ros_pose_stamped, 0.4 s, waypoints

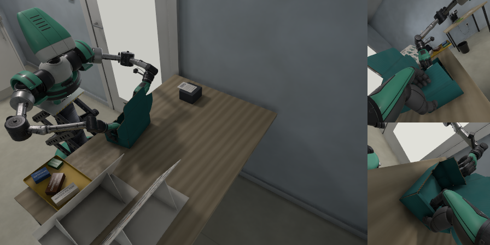R 573 -147 863, 31 3 -95, -9 100 0, 4, tips 15 31 124, 21 50 125, 4 50 123, -13 49 122, -28 49 110. L 560 98 932, 0 -35 -94, -2 94 -35, 47, tips 15 -16 124, 21 -78 125, 4 -78 125, -12 -79 122, -28 -81 109. Base. Camera 1356 -885 1931, -32 65 -69, 90 43 -1
right_pose: {position: {x: 0.5731, y: -0.1473, z: 0.8633}, orientation: {x: -0.047, y: 0.987, z: 0.006, w: 0.156}}
right_gripper: {position: 0.0035}
right_thumb: {thumb_x: 0.0145, thumb_y: 0.0314, thumb_z: 0.1242}
right_index: {index_x: 0.0208, index_y: 0.0499, index_z: 0.1252}
right_middle: {middle_x: 0.0042, middle_y: 0.0500, middle_z: 0.1233}
right_ring: {ring_x: -0.0127, ring_y: 0.0488, ring_z: 0.1217}
right_little: {little_x: -0.0280, little_y: 0.0492, little_z: 0.1097}
left_pose: {position: {x: 0.5596, y: 0.0975, z: 0.9316}, orientation: {x: 0.010, y: -0.984, z: 0.179, w: 0.001}}
left_gripper: {position: 0.0475}
left_thumb: {thumb_x: 0.0149, thumb_y: -0.0156, thumb_z: 0.1244}
left_index: {index_x: 0.0208, index_y: -0.0784, index_z: 0.1253}
left_middle: {middle_x: 0.0037, middle_y: -0.0777, middle_z: 0.1248}
left_ring: {ring_x: -0.0122, ring_y: -0.0786, ring_z: 0.1218}
left_little: {little_x: -0.0275, little_y: -0.0810, little_z: 0.1092}
base: {forward: 0.0000, left: 0.0000, turn_left: 0.000}

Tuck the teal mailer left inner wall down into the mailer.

right_pose: {position: {x: 0.5739, y: -0.1469, z: 0.8640}, orientation: {x: -0.052, y: 0.986, z: 0.004, w: 0.157}}
right_gripper: {position: 0.0000}
right_thumb: {thumb_x: 0.0188, thumb_y: 0.0661, thumb_z: 0.1082}
right_index: {index_x: 0.0188, index_y: 0.0294, index_z: 0.1145}
right_middle: {middle_x: 0.0047, middle_y: 0.0441, middle_z: 0.1200}
right_ring: {ring_x: -0.0114, ring_y: 0.0435, ring_z: 0.1190}
right_little: {little_x: -0.0279, little_y: 0.0497, little_z: 0.1096}
left_pose: {position: {x: 0.5606, y: 0.0721, z: 0.9036}, orientation: {x: 0.019, y: -0.976, z: 0.212, w: -0.038}}
left_gripper: {position: 0.0401}
left_thumb: {thumb_x: 0.0154, thumb_y: -0.0231, thumb_z: 0.1234}
left_index: {index_x: 0.0209, index_y: -0.0742, index_z: 0.1250}
left_middle: {middle_x: 0.0042, middle_y: -0.0771, middle_z: 0.1248}
left_ring: {ring_x: -0.0122, ring_y: -0.0776, ring_z: 0.1218}
left_little: {little_x: -0.0275, little_y: -0.0789, little_z: 0.1091}
base: {forward: 0.0001, left: -0.0003, turn_left: 0.000}
